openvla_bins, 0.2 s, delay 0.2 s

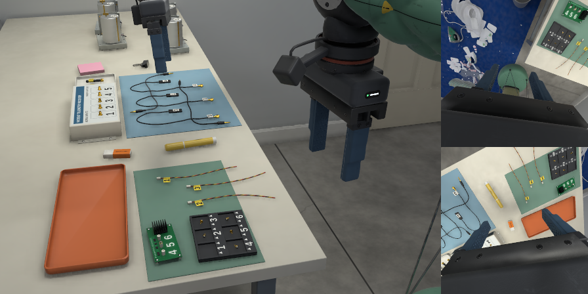R -116 -175 981, 11 93 35, 3 35 -94, 110. L 142 11 612, 1 87 50, -35 -46 81, 66. Camera 571, 0 -86 -50

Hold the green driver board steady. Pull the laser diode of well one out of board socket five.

129 158 110 108 166 131 218 100 141 148 128 124 126 102
